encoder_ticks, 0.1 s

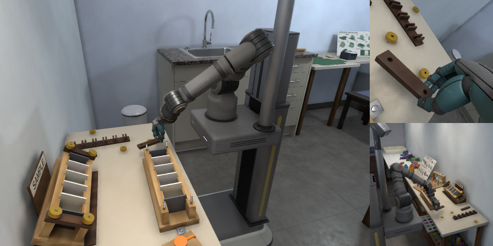R joints -101 47 -73 130 13 44 93, 356 73 57, 0 0 -100, 29 -96 0, 17, tips 13 25 105, 20 55 106, 5 55 105. Torso joints 507. Base. Camera 505 902 540, -26 -86 -44, -96 29 1
903,2586,1214,3532,2196,2544,3109,17,13,25,105,20,55,106,5,55,105,507,0,0,2048

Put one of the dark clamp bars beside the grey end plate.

828,2577,1134,3445,2182,2735,3175,2,15,45,97,18,43,102,4,47,101,507,0,0,2048
